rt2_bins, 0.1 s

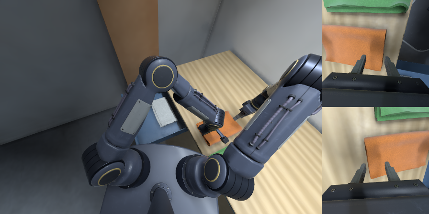R 397 -434 880, -11 20 -97, -46 86 23, 49. L 293 -240 878, 10 -20 -97, -46 86 -22, 49. Base. Head 6 60. Camera 39 4 1555, 49 5 -87, 10 -100 0

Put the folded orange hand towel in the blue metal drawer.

0 128 129 126 128 128 128 141 129 128 125 128 128 128 141 128 128 128 128 128
